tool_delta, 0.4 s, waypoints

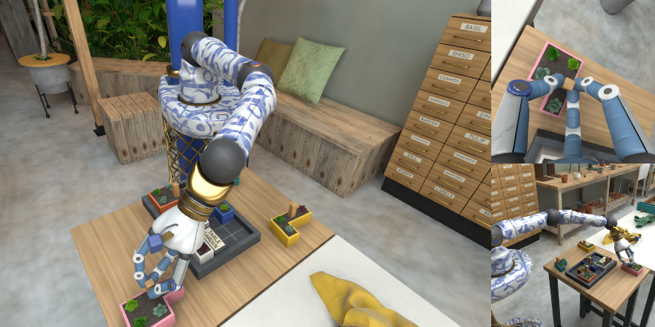R -144 457 285, -48 79 -38, -62 0 79, 6, tips 0 -22 146, 6 3 146, -5 3 146. Base. Camera 522, 3 57 82, 100 -5 0

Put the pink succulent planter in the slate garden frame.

R518508436517500481512t500523488i474486477m528484476 B500500500
